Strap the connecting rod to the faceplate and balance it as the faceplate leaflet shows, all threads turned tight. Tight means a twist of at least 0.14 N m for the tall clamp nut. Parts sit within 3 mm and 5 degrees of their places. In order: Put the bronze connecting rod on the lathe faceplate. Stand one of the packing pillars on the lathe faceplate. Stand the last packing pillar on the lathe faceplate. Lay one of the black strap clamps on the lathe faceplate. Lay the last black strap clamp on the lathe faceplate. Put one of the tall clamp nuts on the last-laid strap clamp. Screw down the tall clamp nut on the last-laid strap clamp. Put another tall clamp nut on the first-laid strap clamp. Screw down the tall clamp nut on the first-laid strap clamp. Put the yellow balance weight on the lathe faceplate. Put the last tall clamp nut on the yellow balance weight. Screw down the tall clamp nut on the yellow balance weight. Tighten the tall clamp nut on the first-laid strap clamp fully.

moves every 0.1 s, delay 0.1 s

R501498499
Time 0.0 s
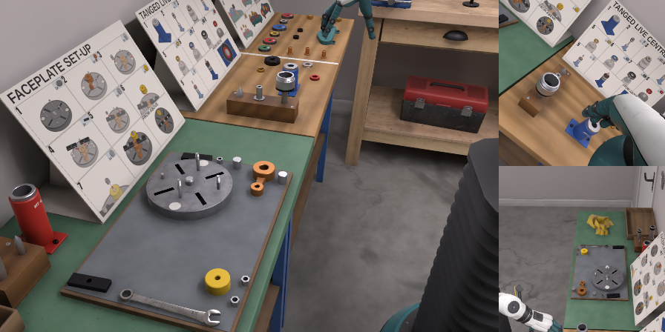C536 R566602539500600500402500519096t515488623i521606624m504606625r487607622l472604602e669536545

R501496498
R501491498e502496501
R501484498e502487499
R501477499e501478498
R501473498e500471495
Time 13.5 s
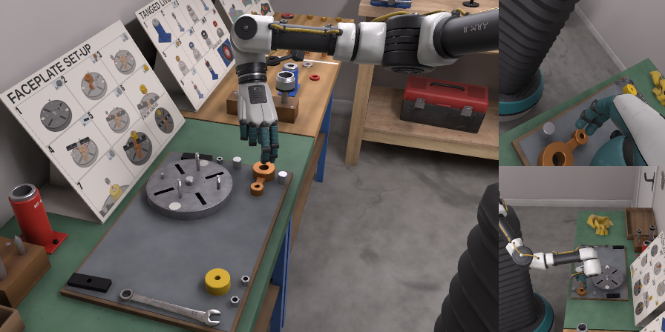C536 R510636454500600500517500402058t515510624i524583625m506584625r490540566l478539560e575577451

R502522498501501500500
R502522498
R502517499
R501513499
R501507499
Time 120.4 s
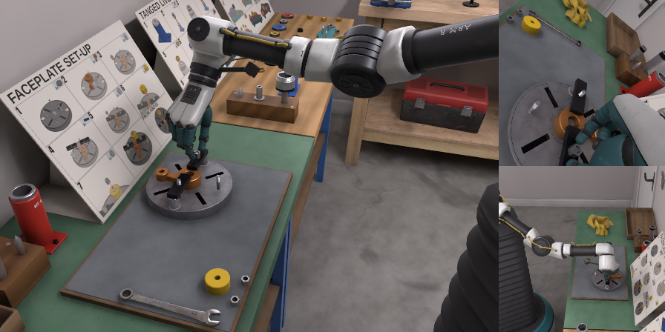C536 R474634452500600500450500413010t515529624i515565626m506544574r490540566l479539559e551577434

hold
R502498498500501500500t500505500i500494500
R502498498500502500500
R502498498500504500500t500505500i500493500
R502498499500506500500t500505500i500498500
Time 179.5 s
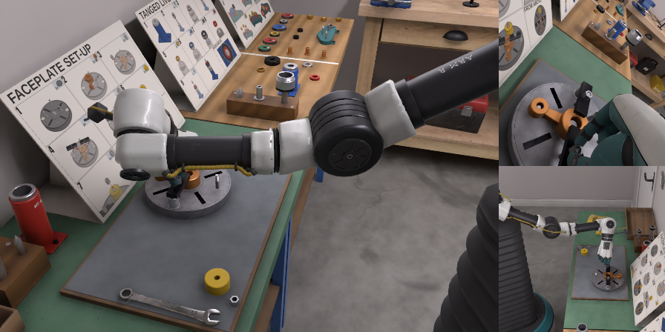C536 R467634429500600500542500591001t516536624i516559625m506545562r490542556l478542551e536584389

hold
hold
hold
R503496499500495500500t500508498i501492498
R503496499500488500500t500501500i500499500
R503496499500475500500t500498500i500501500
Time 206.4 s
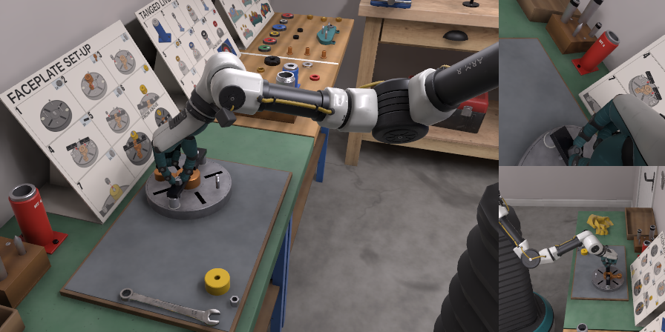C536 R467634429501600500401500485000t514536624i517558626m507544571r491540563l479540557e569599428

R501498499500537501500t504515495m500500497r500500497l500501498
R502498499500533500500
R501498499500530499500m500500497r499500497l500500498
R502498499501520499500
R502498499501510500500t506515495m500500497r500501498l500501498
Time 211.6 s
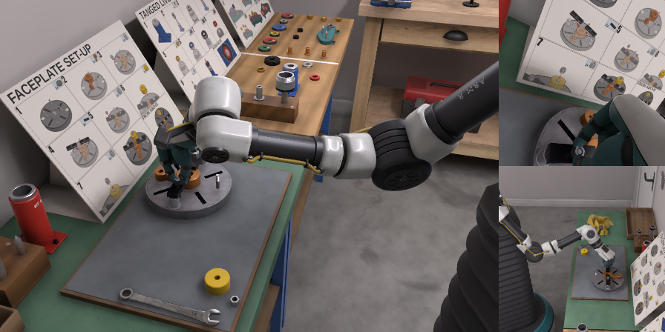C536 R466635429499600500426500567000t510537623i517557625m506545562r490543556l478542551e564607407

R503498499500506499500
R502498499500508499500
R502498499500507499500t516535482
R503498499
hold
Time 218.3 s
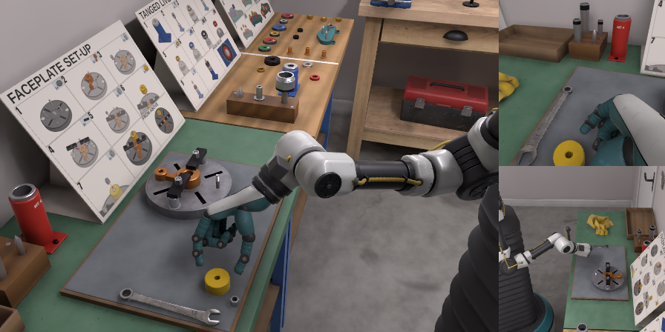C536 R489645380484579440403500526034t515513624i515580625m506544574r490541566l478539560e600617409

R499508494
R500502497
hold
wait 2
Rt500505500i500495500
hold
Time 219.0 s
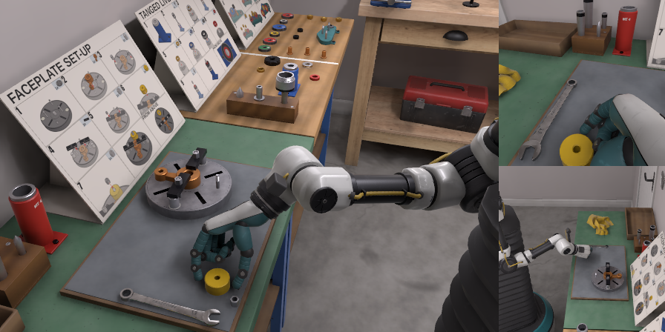C536 R488648379484579441403500526034t515513624i515580625m506544574r490541566l478539560e600618407

Ri500495500
Rt500504500i500495500
Ri500495500
Rt500504500i500498500
Rt500502500i500497500
Rt501509498i502490498m500500498r500500498l500501498
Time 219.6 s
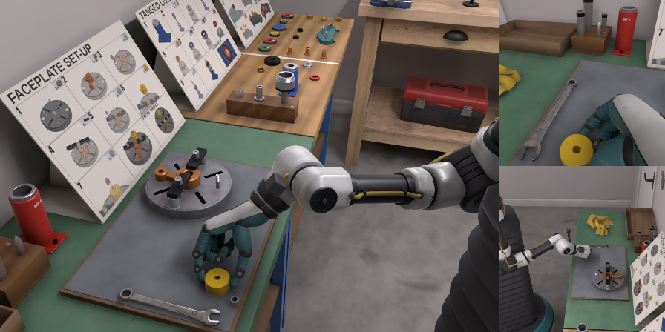C536 R488648378484579441403500526024t515520624i515573625m506544574r490541566l478539559e600618407

Rt501515497i502484496m500500497r500500497l501500497
Rt501516497i502483496m500500497l501501497
R500497499t501517497i502483496m500500497r500500497l501501497
R500490501m500500497r500500497
R500481504501501500500m500500497l500500498
R500470514501507500500m500500497r500500497l500500498
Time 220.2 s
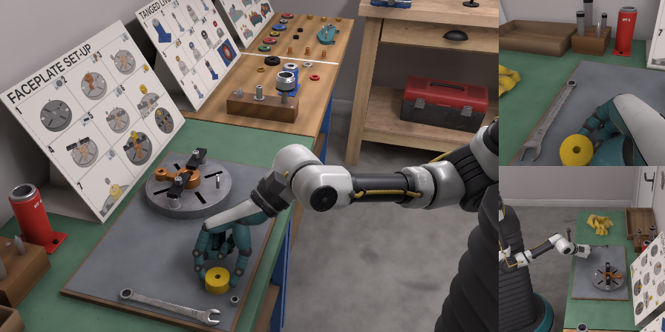C536 R488645379484579441403500526022t515521624i515572625m507544569r490541561l479540555e600618408

R500466526500514500500
R501469540500522500500t502517496m500500497r500501497l500501498
R501478548500527500500
R501486551500529500500m500500497r500501498l500501498
R500491550500530501500
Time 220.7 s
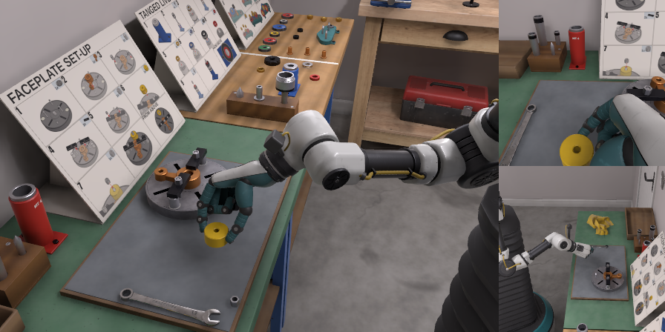C536 R488634396468579448415500553022t515521624i515572625m507544565r490541558l478541552e602614418

R500494548500530501500
R500495548501531500500m500501499r499501499l500501499
R499495549501530500500
R499495548501528500500
R499495545501524500500
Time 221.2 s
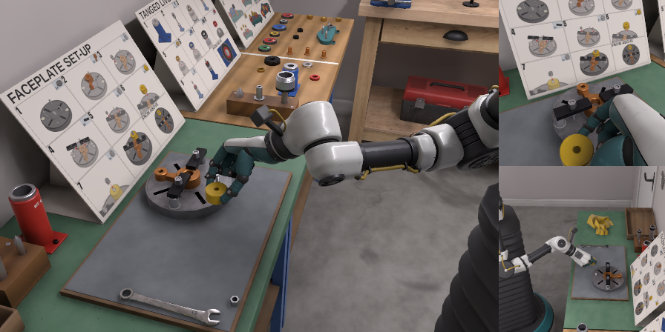C536 R487632420447579469450500586023t515521624i515572625m507545563r490542556l478542551e604610426

R499496538500520500500
R499496530500514500500
R499497522500509500500
R500497512501505500500
hold
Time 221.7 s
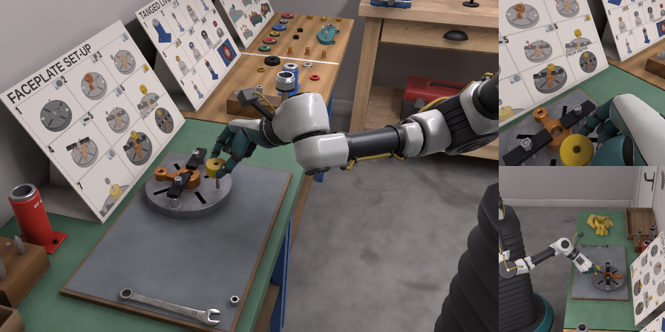C536 R486631437441579484474500597023t515521624i515572625m507545563r489542556l478542551e600606432

hold
hold
hold
Rt503517496r500501500
R500500499
R501503498499500500500
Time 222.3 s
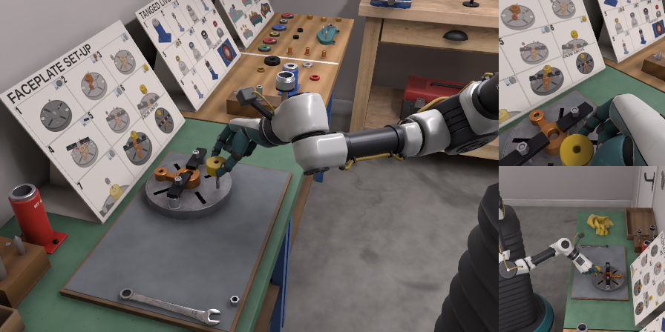C536 R486631437440579485474499597023t515521624i515572625m507545563r490543556l478542551e600606432

R501504498498500501500
R501503498
R501502499
R501503499
R501504499
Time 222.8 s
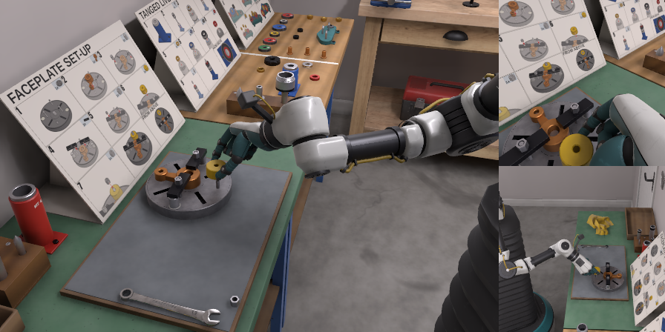C536 R486633437440578483475501597023t516521624i515572625m507545563r490543556l478542550e601606432

R500504499
R500504499
R500504499
R500504499
R500504499
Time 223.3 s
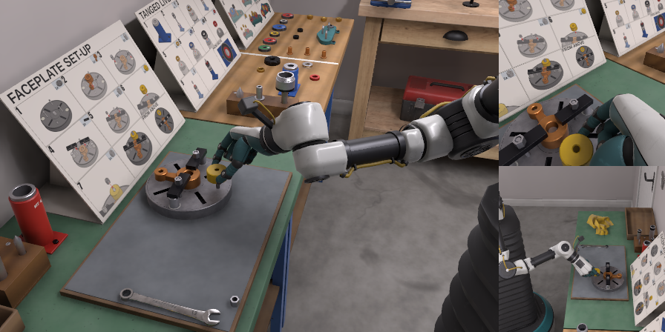C536 R486636437440578483474501597023t516521624i515572625m507545563r490543556l478542550e602608430

R500504499
R501503499
R501503499
R500504499
R500505499
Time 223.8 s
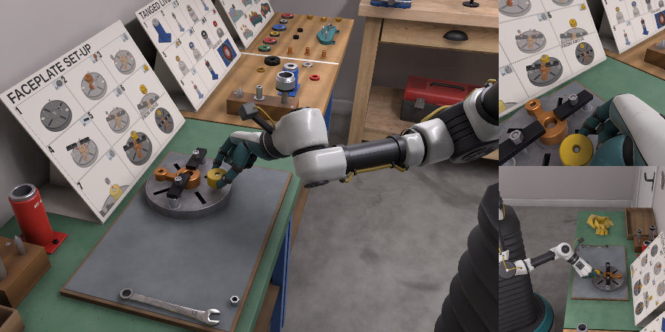C536 R486638437440578483474501597023t516521624i515572625m507545563r490543556l478542550e602608429

R500504498
R501503498
R500504499
R500503499
R500501499
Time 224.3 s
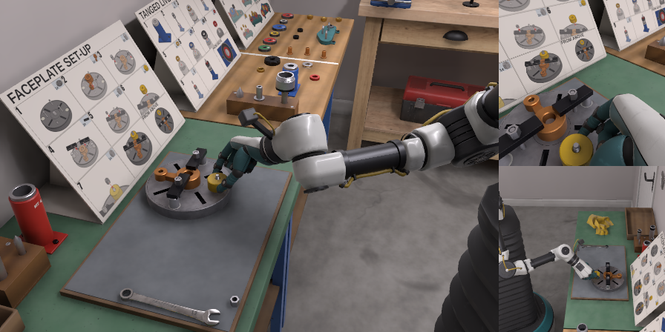C536 R486641437440578483474501597023t516521624i515572625m507545563r490543556l478542550e602609427

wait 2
Rt501510498i501490498
Rt500502500i500498500
Rt500498500i500502500
Rt500497500i500504500
Rt500495500i500505500m500500502r500499501l500499501
R500499499t499495500i500505500m500499506r500500503l501497503
Rt499497500r500498506l500499504
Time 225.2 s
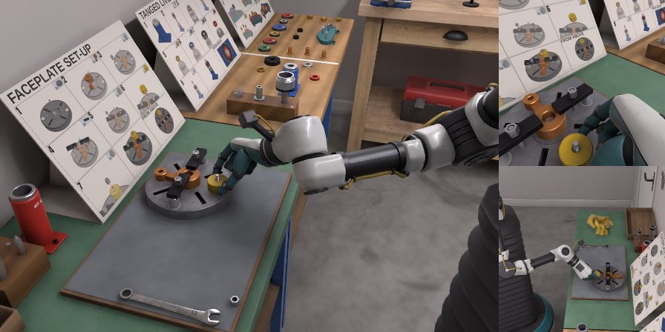C536 R486642437440578483474501597030t516516624i516577625m507545564r490543557l478541551e602609427

Rm500500506r500499503l501498504
R500495498m500500506r500497504l501499505
R500486496500499499500r500498504
R501477492501494499500l500500504
R501473485502485497500l500500502
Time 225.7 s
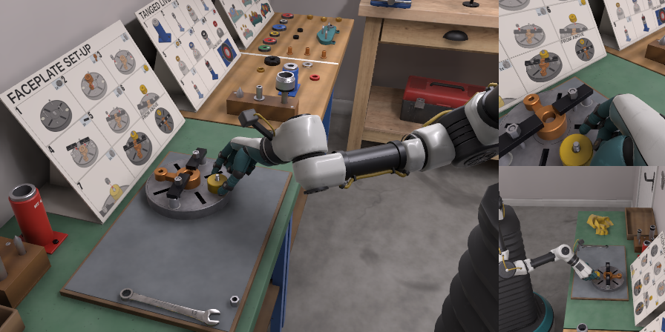C536 R486639436440578483474501596032t515514624i516579625m507544573r490539564l479539558e602608429

R502477479502476495500r500501501
R502483475503472494500r500501501
R502490474504470494500
R501494474504470494500
R501496475505470494500
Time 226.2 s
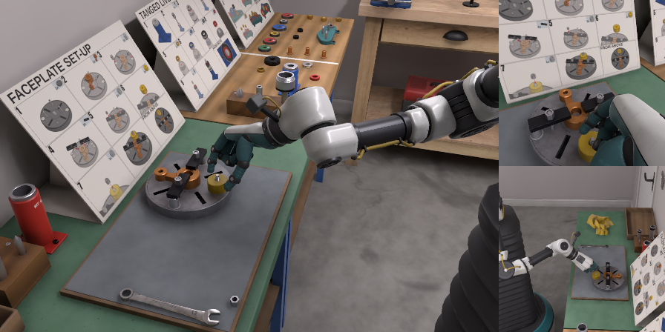C536 R488632427455583468442500582032t515514624i516579625m507544574r490540566l478539559e603600439

R500498476505471495500
R500499476505471496500
R500499476506470497500
R501500477506470497500
R501500478506470498500
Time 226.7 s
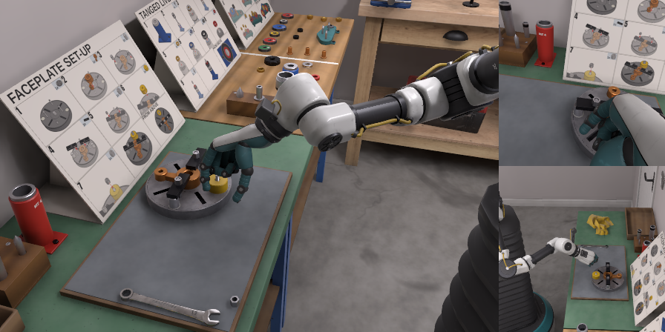C536 R489632415480589459411501545032t515514624i516579625m507544574r490540566l478539559e599595444

R501500478507470498500
R501500478507470499500
R501500477507470500500
R501500477507470500500
R502500477507470501500
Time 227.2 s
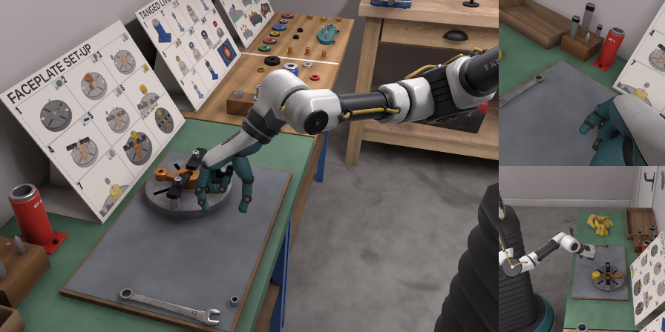C536 R490633404503594466400500493032t515514624i516579625m507544574r490540566l478539559e591598440

R502500477507471502500
R502500477507471503500
R502500476506470503500
R503501476506470503500
R503501476505470504500
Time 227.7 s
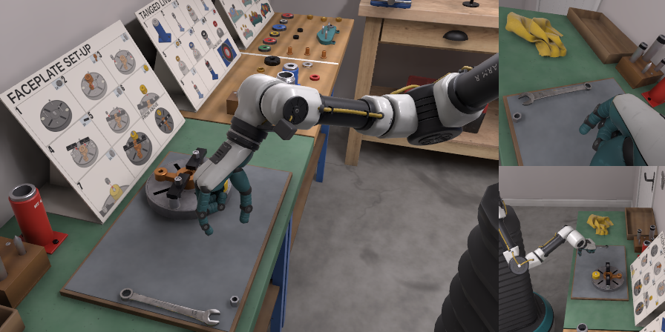C536 R492634394513597480415500447032t515514624i516579625m507544574r490540566l478539559e581604429

R504501476505471505500
R504500476505471505500
R505500475505471506500
R504500474504471506500
R505501472503470506500
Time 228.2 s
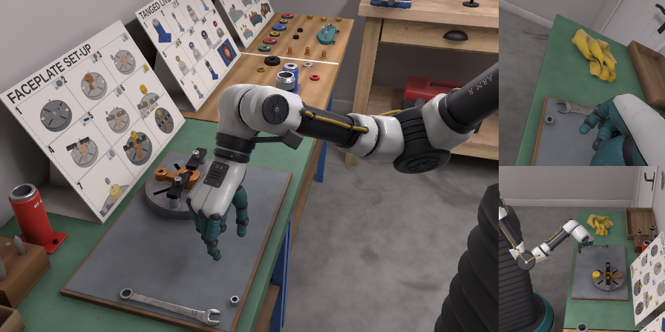C536 R493635385511599493445500417032t515514624i516579625m507544574r490540566l478539559e575608418

R505501471502470506500
R506501471501472506500
R505501472501475506500
R505500476501480505500
R503499486
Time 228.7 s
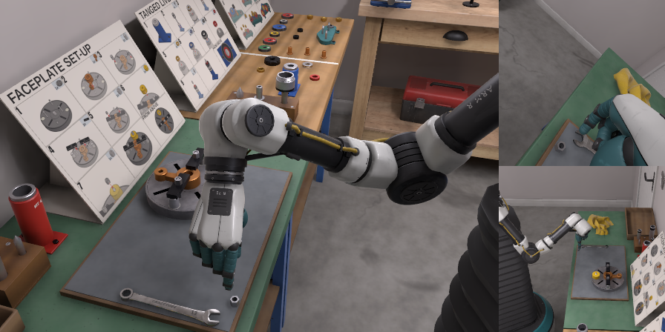C536 R495636372502600500488500401032t515514624i516579625m507544574r490540566l478539559e568611402

R502499494500496501500
hold
hold
hold
hold
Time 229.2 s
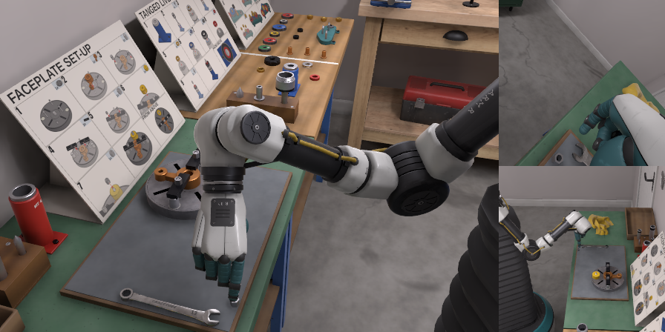C536 R495636368500600500499500400032t515514624i516579625m507544574r490540566l478539559e567611397

R501498499
R502498499
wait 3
R501503499t500510500i500491500
R501508499t500512500i500488500
R501513499t500512500i500489500
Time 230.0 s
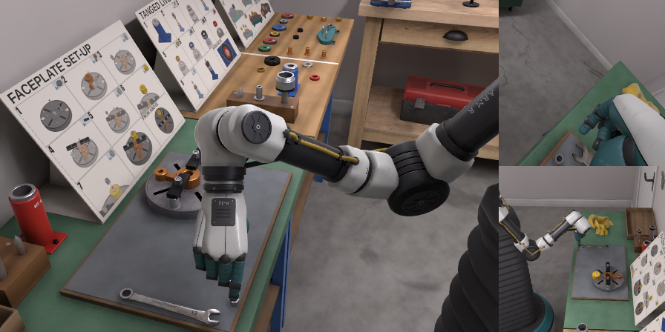C536 R495636368500600500498500400030t515516624i516577625m507544574r490540566l478539559e568611397

R501513499t500502500i500498500
R501513499t500508498i500493498m500500498r500500498l501501498
R501512499t500501500i500498500m500500501r500500501l501500500
R501513500t500507499i500492499m500500499r500500499l500500499
R501512500t500499501i500501501m500500502r500500501l500500501
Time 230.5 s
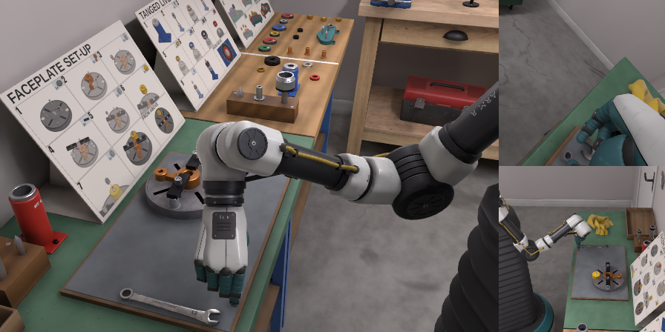C536 R496643368500600500498500400010t515529624i516565624m507544573r490540565l479539558e569612396

R501511499t500504499i500496499m499500500
R501510499t499497501i499503501m500500501
R501506499
Rt500497501
Rt500499500i500501500
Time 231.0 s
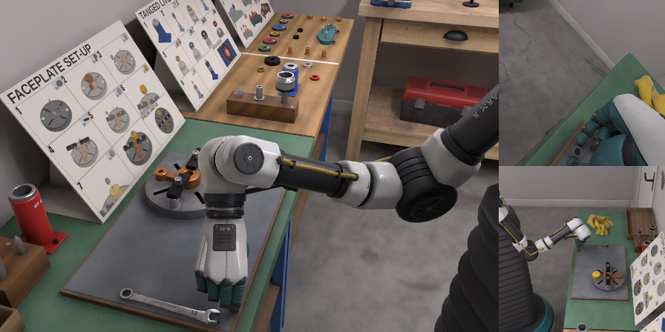C536 R496649368500600500498500400010t515529624i515565625m507544574r490540566l479539559e570613396

hold
hold
Rt500506500i500495500
hold
Ri500495500
Rt500505500i501495500
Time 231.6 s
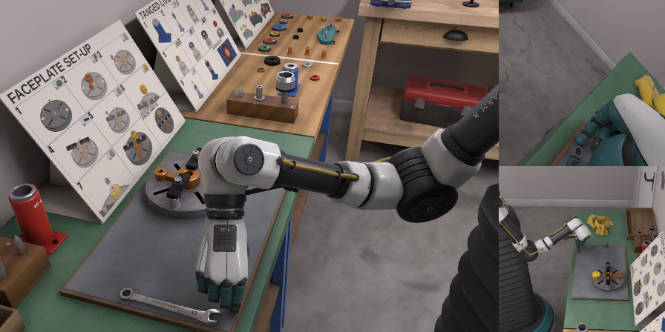C536 R496649368500600500498500400006t515532625i515562626m507544574r490540566l479539559e570613396

Rt500505500i501495500
Rt500501500i500498500
Rt501506498i501494498m500500499r500500499l500500499
Rt501511496i502489496m500500497r500500497l500500497
Rt501515494i502486494l501500497
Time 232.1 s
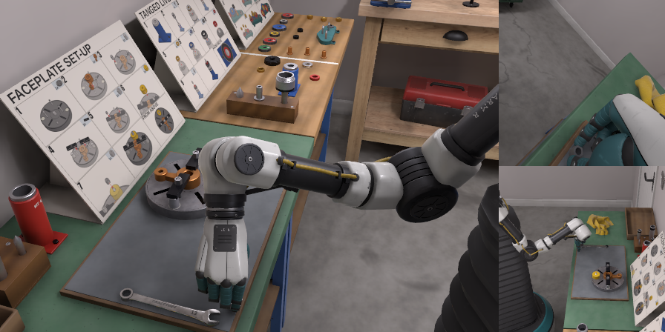C536 R496649368500600500498500400002t515534625i516559626m507544574r490540566l479539559e570613396

Rm500500497r500500497
R501495500t501515495i502486495m500500497r500500497l501501498
R501487501t502515495m500500497l501501498
R500478506m500500497r500500497l500500498
R498470515m500500497r500501497l500500498
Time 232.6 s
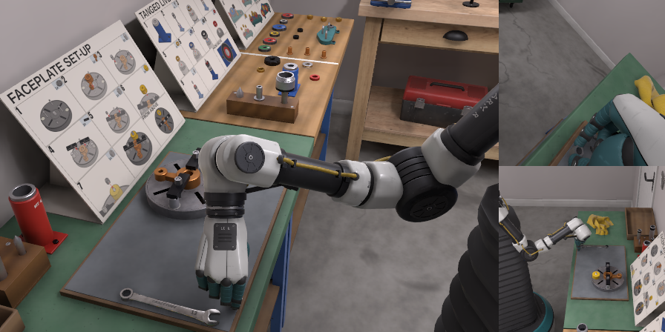C536 R496646369500600500498500400000t514536624i516558625m507544569r490540561l479540555e570613397

R496469529500501500500
R494473543i503485495m500500497r500501498l500501498
R492481552500502500500
R492488556m500500497r500501498l500501498
R492493557500502499500
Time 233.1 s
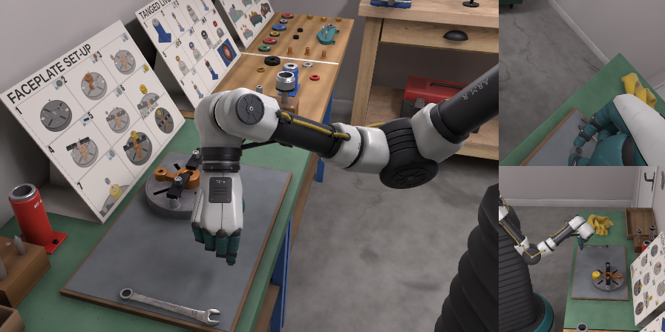C536 R493636384500600500497500400000t514536624i517558626m507544565r490541558l478541552e567607412

R492495557500502500500
R492495556500502500500t503514495m500501499r499501499
R492494556500502500500
R492494554500502500500
R493495551501502500500
